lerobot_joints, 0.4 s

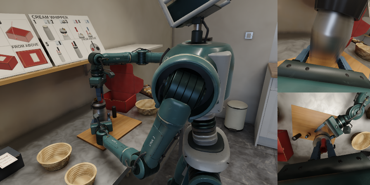R joints 86 26 -82 87 -94 97 -127, 501 -102 236, 0 -1 -100, -12 99 -1, 19. L joints 19 -1 -35 69 -83 26 -88, 527 -123 82, 52 -85 -10, -85 -52 1, 77. Torso joints 477. Base. Camera 25 696 598, 29 -89 -35, -95 -30 -3
{"right_j1.pos": 85.6, "right_j2.pos": 26.5, "right_j3.pos": -81.5, "right_j4.pos": 87.2, "right_j5.pos": -94.4, "right_j6.pos": 96.6, "right_j7.pos": -126.5, "right_grip.pos": 17, "left_j1.pos": 19.3, "left_j2.pos": -0.9, "left_j3.pos": -35.2, "left_j4.pos": 69.0, "left_j5.pos": -83.0, "left_j6.pos": 25.5, "left_j7.pos": -88.3, "left_grip.pos": 70, "t1.pos": 477.1, "forward.pos": 0.0, "left.pos": 0.0, "turn_left.pos": 0.0}

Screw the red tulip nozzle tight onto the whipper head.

{"right_j1.pos": 84.5, "right_j2.pos": 26.6, "right_j3.pos": -80.1, "right_j4.pos": 87.5, "right_j5.pos": -95.3, "right_j6.pos": 97.2, "right_j7.pos": -70.2, "right_grip.pos": 12, "left_j1.pos": 19.4, "left_j2.pos": -0.8, "left_j3.pos": -35.4, "left_j4.pos": 69.2, "left_j5.pos": -83.2, "left_j6.pos": 25.3, "left_j7.pos": -87.8, "left_grip.pos": 58, "t1.pos": 477.3, "forward.pos": -0.3, "left.pos": -0.1, "turn_left.pos": 0.0}
